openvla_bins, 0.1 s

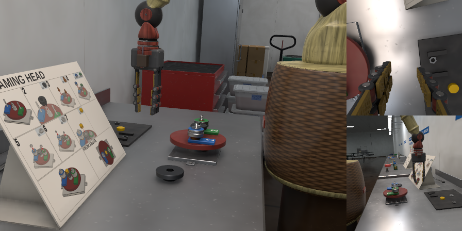R -85 -28 1165, -4 97 23, -94 -12 31, 44. Camera 373, 5 -97 -23

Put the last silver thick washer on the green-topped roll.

112 131 140 128 128 128 84
